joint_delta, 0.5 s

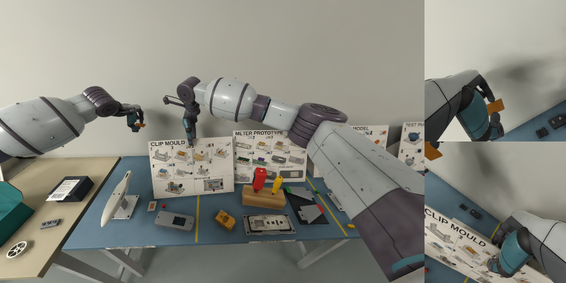R joints 95 17 -82 82 76 -91 61, 705 83 256, -47 -3 -88, 88 5 -47, 34, tips 21 31 153, 30 86 154, 6 86 154. L joints 85 62 -71 100 52 -59 45, 796 356 293, 19 0 -98, -98 0 -19, 14, tips 24 -34 133, 26 -82 135, 9 -55 81. Torso joints 552. Base. Camera 137 -3 686, 79 -3 -61, -4 -100 0

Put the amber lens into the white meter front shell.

R525504525485516478473500t500500500i500500500m500500500 L500497501522491480520497t500499499i501503499m500500500 B500500500
